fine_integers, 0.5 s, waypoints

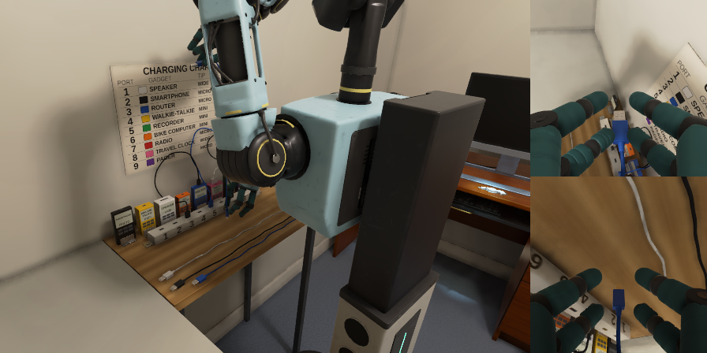R 379 50 71, 14 38 -91, -94 34 0, 27, tips 19 -22 131, 19 22 131, -19 22 131, -19 -22 131. L 391 144 512, 28 73 -62, 96 -19 20, 17, tips 18 17 131, 19 -17 131, -19 -11 130, -19 16 131. Base. Camera -322 557 579, 68 -60 -42, -65 -76 5
37892,5007,7053,-15982,22723,3428,2735,1856,-2174,13083,1857,2180,13115,-1857,2195,13116,-1857,-2197,13130,39099,14400,51222,-18665,-16937,-10820,1712,1847,1659,13120,1857,-1673,13124,-1857,-1099,12969,-1857,1587,13091,0,0,0

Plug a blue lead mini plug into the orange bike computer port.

38020,5393,7101,-16002,22644,3499,2746,1856,-2171,13086,1857,2171,13119,-1857,2205,13111,-1857,-2206,13125,39065,14354,51242,-18661,-16934,-10825,1728,1848,1676,13125,1857,-1681,13067,-1857,441,12280,-1857,54,12498,1,-8,-1
